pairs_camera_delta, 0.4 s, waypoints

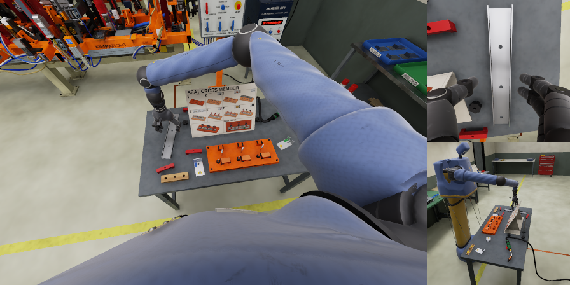R -276 -82 951, 0 53 85, -99 -9 6, 84, tips 0 -54 177, 15 52 178, -15 52 178. Base. Head -8 58. Camera 846, 0 -52 -85

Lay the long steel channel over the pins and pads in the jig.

position x=-5 y=+29 z=+55 rotation rx=+0.4 ry=+0.5 rz=+1.5 grip=+1 thumb thumb_x=+0 thumb_y=+0 thumb_z=+0 index index_x=+0 index_y=+0 index_z=+0 middle middle_x=+0 middle_y=+0 middle_z=+0 | base forward=+0 left=+0 turn_left=+0.0
